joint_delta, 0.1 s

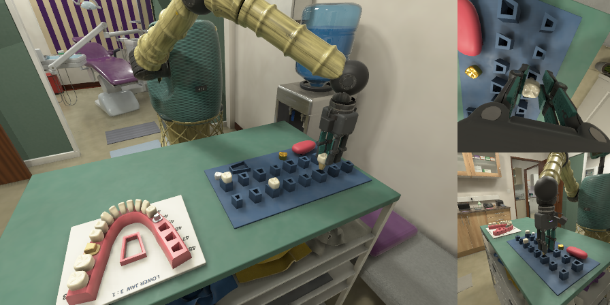R joints 124 -14 28 64 -18 -62 130, 862 172 98, 0 0 -100, 100 -7 0, 29. Torso joints 603. Base. Camera 1250 -351 478, -76 36 -54, 44 90 -2

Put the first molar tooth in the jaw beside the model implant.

R523514502509505484524492 B500500500
